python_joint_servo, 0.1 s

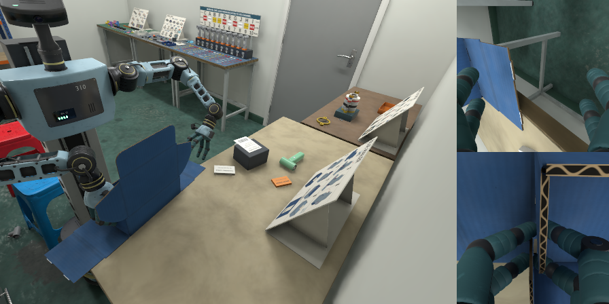R joints 83 38 -93 107 71 -77 -30, 490 -98 833, 24 5 -97, -19 98 1, 0, tips 18 -2 129, 19 13 131, -19 6 126, -19 -9 127. L joints 61 94 -88 100 140 -62 -106, 377 351 814, 11 -72 -69, -1 69 -72, 106, tips 19 61 131, 19 -61 131, -19 -61 131, -19 60 132. Torso joints 619. Base. Camera 1045 -247 1460, -50 64 -58, 75 65 7
right.servo_j([1.452, 0.663, -1.619, 1.861, 1.235, -1.349, -0.524])
right.gripper.move(0.000)
right.move_thumb(0.018, -0.002, 0.129)
right.move_index(0.019, 0.013, 0.131)
right.move_middle(-0.019, 0.006, 0.126)
right.move_ring(-0.019, -0.009, 0.127)
left.servo_j([1.068, 1.639, -1.531, 1.742, 2.438, -1.075, -1.846])
left.gripper.move(0.106)
left.move_thumb(0.019, 0.061, 0.131)
left.move_index(0.019, -0.061, 0.131)
left.move_middle(-0.019, -0.061, 0.131)
left.move_ring(-0.019, 0.060, 0.132)
torso.move(0.619)
base.move(0.000, 0.000, 0.000)

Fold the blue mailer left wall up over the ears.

right.servo_j([1.452, 0.662, -1.620, 1.859, 1.234, -1.348, -0.524])
right.move_thumb(0.017, 0.002, 0.126)
right.move_index(0.019, 0.008, 0.129)
right.move_middle(-0.019, 0.000, 0.123)
right.move_ring(-0.019, -0.002, 0.124)
left.servo_j([0.979, 1.562, -1.626, 1.559, 2.648, -1.003, -1.985])
left.move_index(0.019, -0.062, 0.131)
left.move_ring(-0.019, 0.061, 0.131)
